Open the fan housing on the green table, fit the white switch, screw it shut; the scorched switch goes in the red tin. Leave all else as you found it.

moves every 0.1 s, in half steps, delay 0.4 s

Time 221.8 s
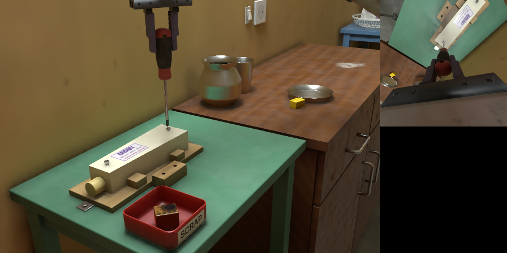C522 R485542453500600500409500458031e568505481

R498500496500376500500
R500498496498376500500e496506500
R500500496498376500500e502496498
R500500496500376500500
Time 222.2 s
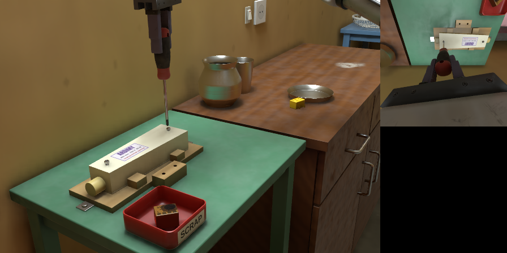C522 R484542452500600500484500401031e565511482

R502498496500376502500
R504500494498376500500e502500502
R504500496500376500500
R504498498500376500500e502498500
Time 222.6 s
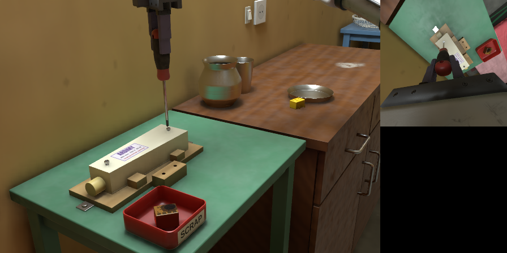C522 R484542452500600500556500417031e565511481

R504502498500374500500e506494500
R504504500500376500500
R506504500500384500500
R504510500500424500500e502512506
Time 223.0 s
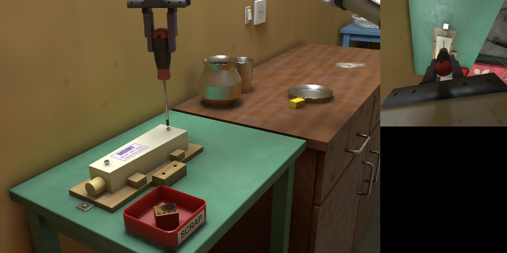C522 R485542451500600500600500500031e565511482

R500514500500476500500e508488500
R498510500500542500500e512466495
R496508500500592500500
R494508500500620498500e504482494
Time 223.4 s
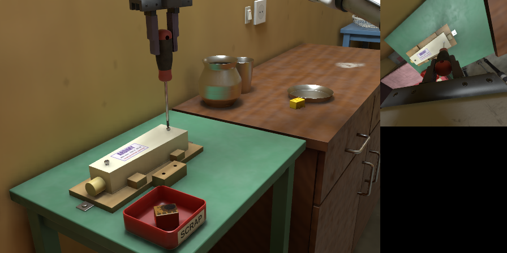C522 R486542451500600500575500566031e566512482

R494508502500626500500e502488494
R496508502500626500500
R496508504498628500500
R496508504500628500500
